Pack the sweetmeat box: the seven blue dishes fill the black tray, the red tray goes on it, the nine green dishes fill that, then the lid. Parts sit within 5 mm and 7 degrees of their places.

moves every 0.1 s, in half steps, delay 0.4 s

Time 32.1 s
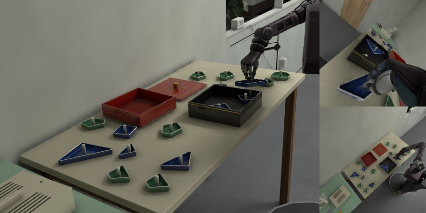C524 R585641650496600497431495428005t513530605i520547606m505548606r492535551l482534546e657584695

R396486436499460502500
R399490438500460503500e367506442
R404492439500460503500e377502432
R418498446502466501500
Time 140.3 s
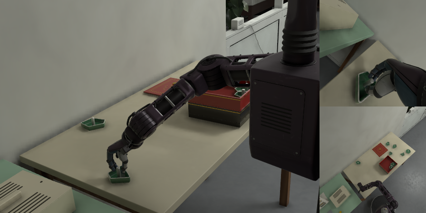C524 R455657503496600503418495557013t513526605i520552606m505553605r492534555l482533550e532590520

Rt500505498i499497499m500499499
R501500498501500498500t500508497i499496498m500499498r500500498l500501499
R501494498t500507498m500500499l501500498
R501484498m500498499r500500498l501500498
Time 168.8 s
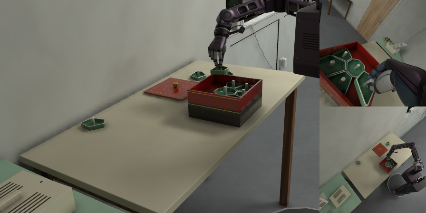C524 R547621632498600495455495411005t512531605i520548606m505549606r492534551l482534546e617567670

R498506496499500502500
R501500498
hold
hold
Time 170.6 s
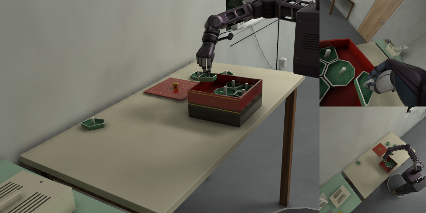C524 R539626626496600495458493410005t512531605i520548606m505549606r492534551l482534546e610572667

R500524497
R500522497
R500518497
R500512497
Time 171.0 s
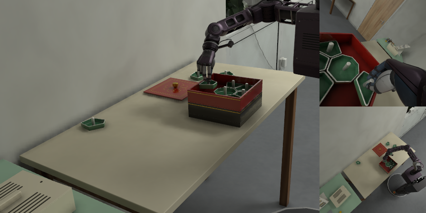C524 R539634626496600494458493410005t512531605i520548606m505549606r492534551l482534546e610576667

R500508497
hold
hold
R502500497
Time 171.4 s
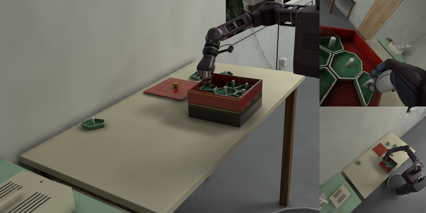C524 R539638626496600494458493410005t512531605i520548606m505549606r492534551l482534546e609579666

hold
hold
R500500497t501505499
Rt500502500i500499500m500499500
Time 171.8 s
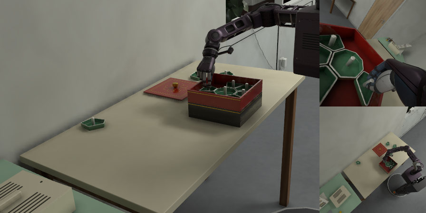C524 R539639626496600495458493410005t512531605i520548606m505549606r492534551l482534546e609580666

Rt500499500i500501500m500501500
Rt500497500i500503500m500504500
Rt500495500i500505500m500505500
Rt500492499i500508499m500508499r500500502l500500501
Rt500495499i499505499m500503499r500499502
Ri499502500r500499503l500500501
R501496498r500500502l500500501
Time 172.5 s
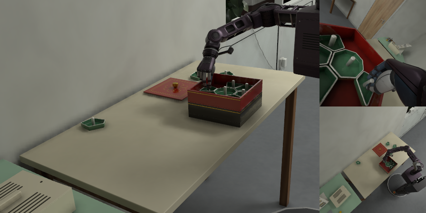C524 R539639626496600495458493410011t512528605i521551606m505553606r492534551l482534546e609580666

R501488498t501500500i500499500r500500502l500500501
R501478498l500500501
R502464501m500499501r500500501l501499503
R505452511500504500500e511468508
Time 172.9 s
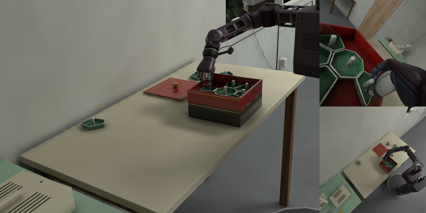C524 R539639626496600495458493410020t512523604i520556606m505556605r492534554l482534547e609580666

R513456534500516500500l500500501e530462519
R523468558500532500500l500499500e550468530
R533486585500544500500e569472537
R539502604500552500500
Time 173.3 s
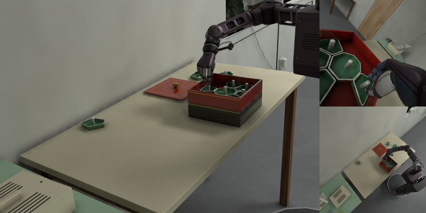C524 R539632627496600494457493410019t513523604i520555605m505555606r492534555l482533550e611575667

R541512615500558497500
R542516616500558497500e573486525
R541522615501558498500e563486518
R541524615503558500500l500501500e557488513
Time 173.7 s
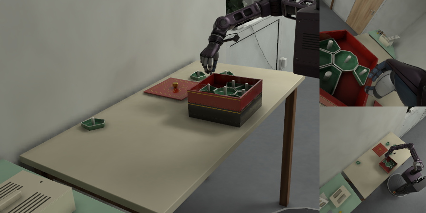C524 R545629645494600496432493427019t513523604i520555605m505555606r492534555l482532550e625569675

R542528613501558498500e547492509
R542530616500558500500e543502509
R541530615500558500500e539514508
R539530614501558498500e531528508
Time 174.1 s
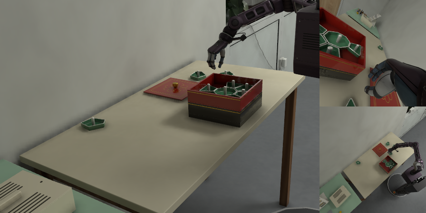C524 R554633670494600498407494463019t513523604i520555605m505555606r492534555l482532550e639567679

R539532611501556498500e525534506
R537534607501554498500e510526503
R532534589501548498500e500528503
R523532568503538500500
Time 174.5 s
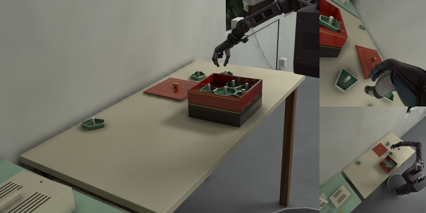C524 R563640695494600500400494505019t513523604i520555605m505555606r492534555l482533550e647570681

R514528539503520500500
R506522516
R500512503502502501500
hold
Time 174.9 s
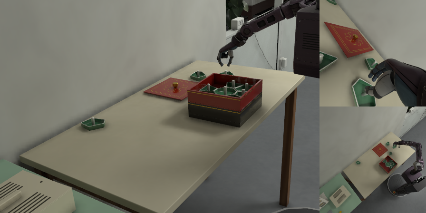C524 R570647715495600501408495539019t513523604i520555605m505555606r492534555l482533550e648576681

hold
hold
hold
hold
